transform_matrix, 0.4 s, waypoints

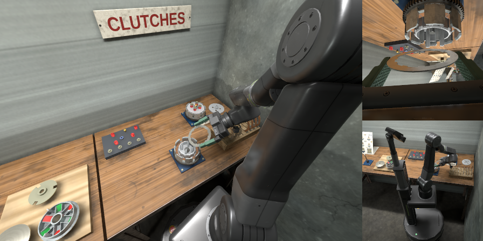R 199 309 996, -64 47 -60, -54 -84 -9, 108. Base. Head 50 45. Camera -117 64 1476, 45 54 -71, 77 -64 0
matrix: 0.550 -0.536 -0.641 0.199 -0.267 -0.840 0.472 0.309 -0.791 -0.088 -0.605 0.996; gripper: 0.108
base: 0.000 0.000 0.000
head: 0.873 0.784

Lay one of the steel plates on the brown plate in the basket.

matrix: 0.235 -0.633 -0.738 0.157 -0.155 -0.773 0.615 0.318 -0.960 -0.030 -0.280 0.985; gripper: 0.098
